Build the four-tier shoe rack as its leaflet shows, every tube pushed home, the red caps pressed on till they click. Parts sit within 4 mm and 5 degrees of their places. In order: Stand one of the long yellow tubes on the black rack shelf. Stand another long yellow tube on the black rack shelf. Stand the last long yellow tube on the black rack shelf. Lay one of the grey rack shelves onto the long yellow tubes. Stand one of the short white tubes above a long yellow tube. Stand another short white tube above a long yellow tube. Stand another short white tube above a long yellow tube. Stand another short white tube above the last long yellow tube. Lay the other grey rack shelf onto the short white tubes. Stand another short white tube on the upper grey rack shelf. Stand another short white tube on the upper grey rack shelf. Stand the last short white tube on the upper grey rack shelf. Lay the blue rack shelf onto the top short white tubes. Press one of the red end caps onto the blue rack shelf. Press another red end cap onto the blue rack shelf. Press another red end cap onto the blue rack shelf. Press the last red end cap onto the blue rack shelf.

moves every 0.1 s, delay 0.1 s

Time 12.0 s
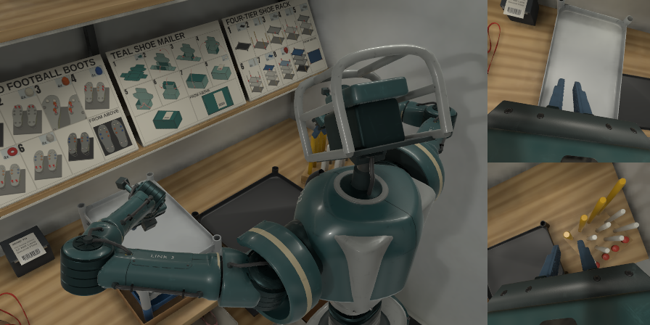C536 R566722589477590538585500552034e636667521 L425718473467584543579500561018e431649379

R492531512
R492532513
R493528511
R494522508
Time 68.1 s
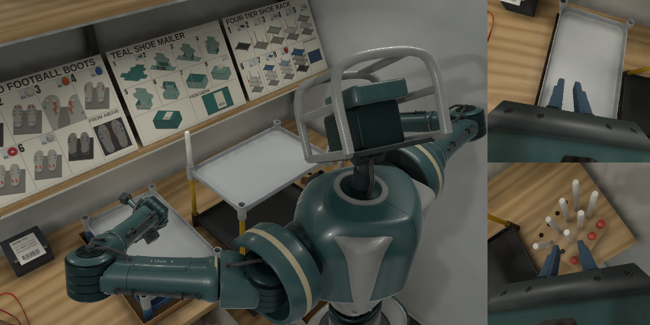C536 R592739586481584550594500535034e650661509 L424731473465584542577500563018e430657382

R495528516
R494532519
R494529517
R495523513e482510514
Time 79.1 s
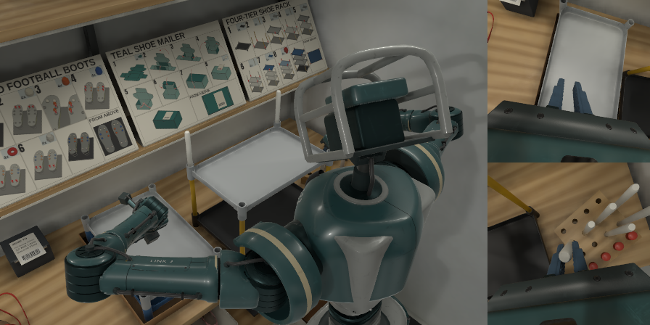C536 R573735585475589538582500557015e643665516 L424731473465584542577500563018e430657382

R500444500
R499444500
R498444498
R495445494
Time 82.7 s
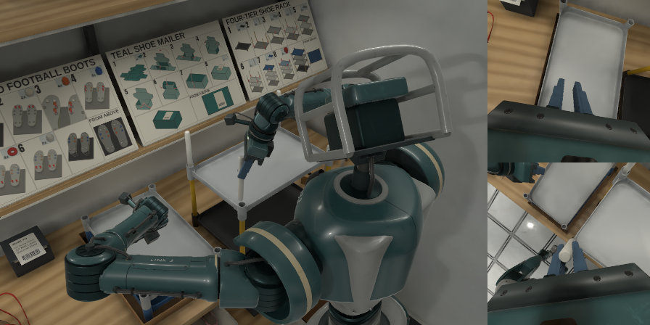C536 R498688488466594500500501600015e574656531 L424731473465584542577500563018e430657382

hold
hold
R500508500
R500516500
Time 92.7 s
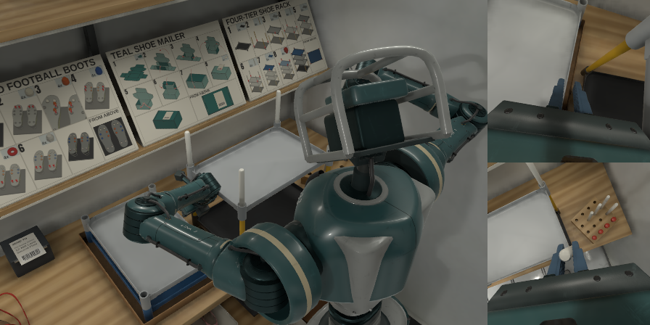C536 R570685555477589539586500551015e650659509 L454743511465584542577500563018e445667425

hold
R499501500
hold
R500502500
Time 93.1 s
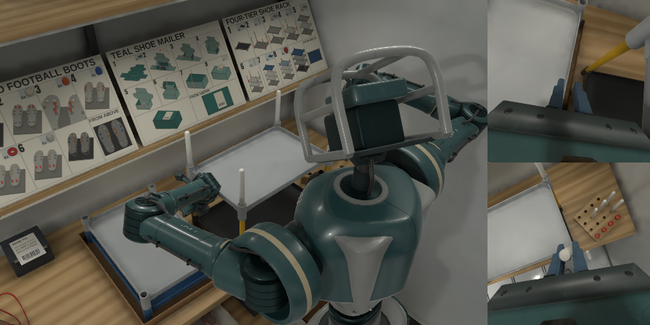C536 R569688553476589538585500552015e651659508 L454743511465584542577500563018e445667425

R500508499
R501515499
R501518499
R500517500
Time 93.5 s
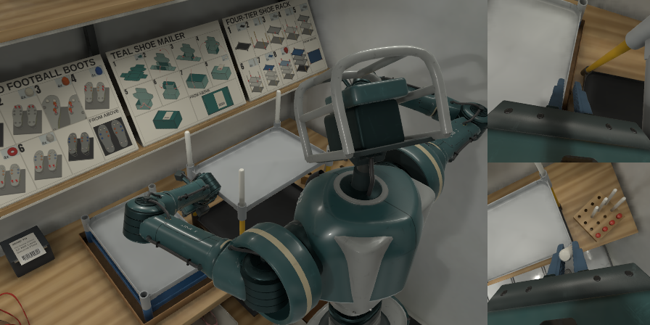C536 R569693553476589538585501552015e652659507 L454743511465584542577500563018e445667425

R500511500
hold
hold
hold
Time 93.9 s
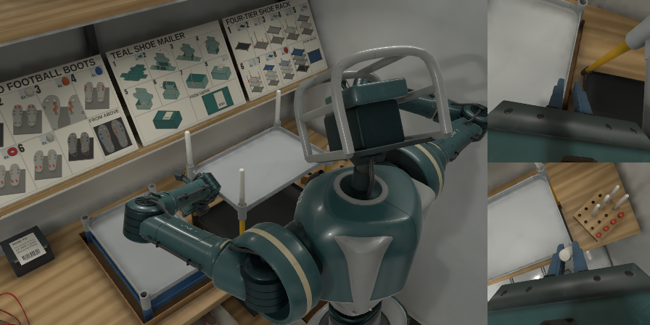C536 R569696553476589538585501552015e652659506 L454743511465584542577500563018e445667425

hold
R500503500 L496509505
R500506500 L492519510
R500508500 L489524512
R500507500 L489525512500501499500
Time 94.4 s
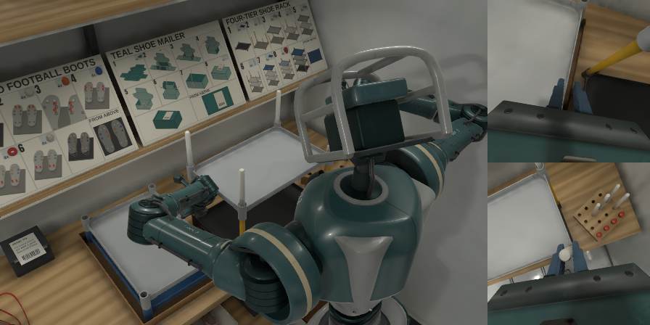C536 R569698553476589538585501552015e653659506 L451750515465584542577500563018e447672428

R500504500500500499500 L491523511
R500502500 L493520510
L494516509
L495512507
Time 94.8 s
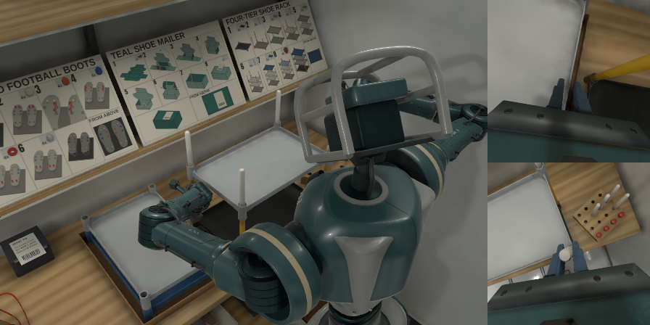C536 R569698553476589539585500552015e652659506 L447759519466584542578500563018e451679430

L497506503
L499502501
hold
R500502500500500500519 L500500500500500500482
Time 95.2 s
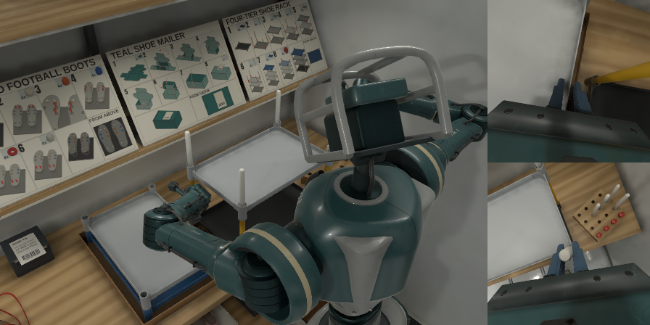C536 R569698553476589539585500552015e652659506 L446760520466584543578500563018e452680431

Le500496501
hold
hold
hold
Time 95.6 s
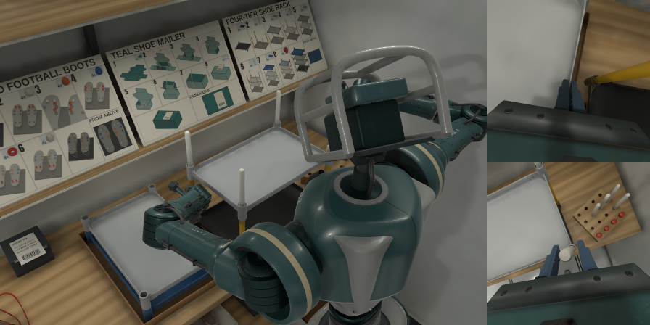C536 R569698553476589539585500552034e653659506 L447760520466584542578500563003e453679432

hold
L499500500500500500500
R502492497 L499493500500500501500
R505479492 L499480500499500502500
R508466487 L501470496498500502500
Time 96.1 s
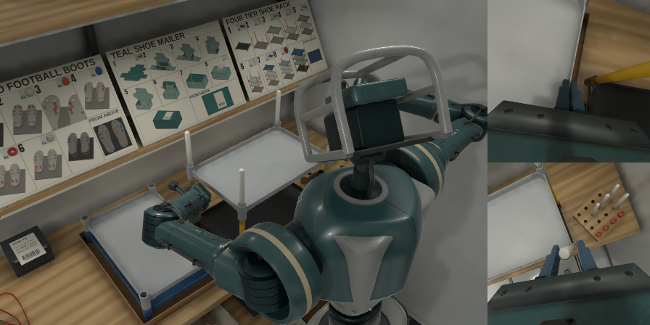C536 R570694552476589539585500552034e653658505 L446757520466584542578500563003e452677431

R511457484 L506467490498500503500
R511459487500497501540 L513471479e486476489
R509470493502492503540 L520474468e484477485
R508480498504488505540 L524477459e483479480
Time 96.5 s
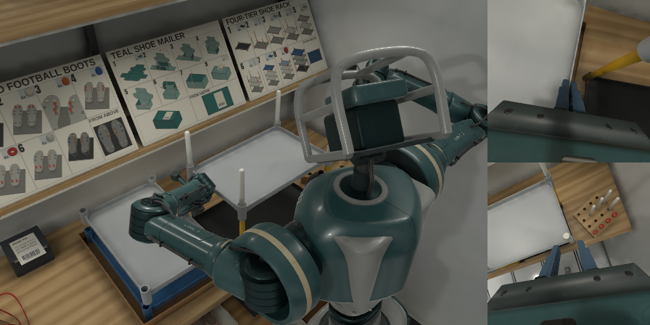C536 R574678547472588539582501557043e656658502 L452745511464584541578502563003e445668425

R507485500504485506540 L527477457
R506488502504484506540 L527476458
R505489503504484506540 L525472460
R506490503505484506540 L519465468e493476486
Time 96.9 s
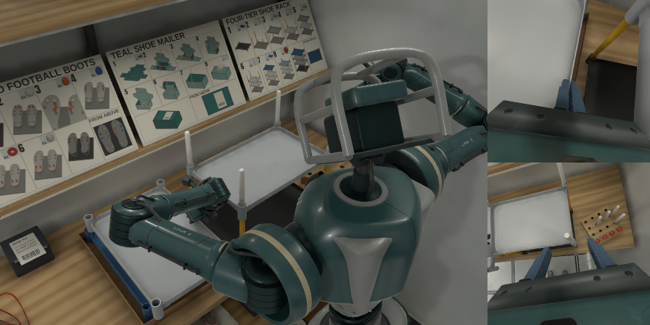C536 R577672547456583535567504574079e661659495 L463734493464584541578502563003e439661416

R507489502505484506500 L512455480498501502500e497470491
R507489503505484507500e506505488 L506447490e499468492
R507489503505484507500e504508492 L503445497e501470493
R507489502505484506500e503507494 L501445500e502470492
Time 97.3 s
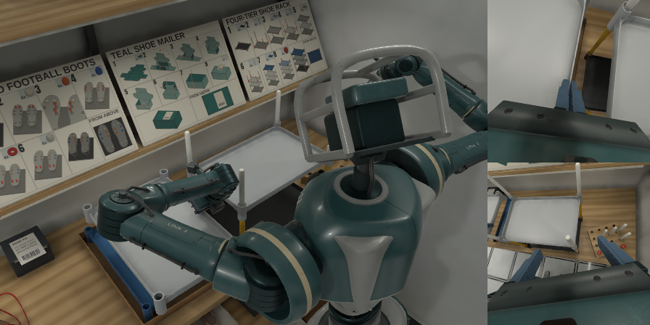C536 R580667548440575529546503588110e664660489 L467713488464584541578503563003e438648411

R506490501505484506500 L500444500e504471493
R506491501504486506500 L499443500500500501500e505471492
R505492502503488505500 L499443500e506471492
R504494501502492503500 L500444500e507474494
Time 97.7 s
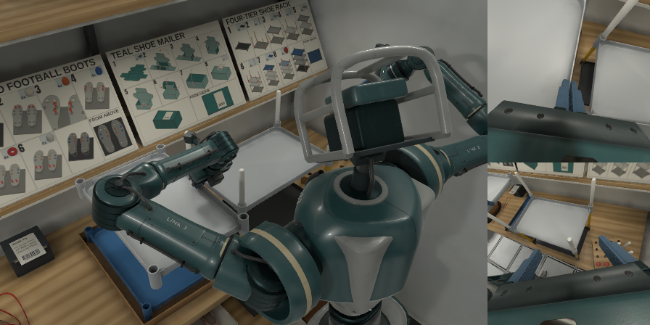C536 R582663549429568519527501596110e664662488 L466689488465584541578502563003e439636407

R501497500501496501500 L501444500e509475496
L508452503499503502500e510478500
L519467507500509502500e510484506
L530483511500514501500e509491512
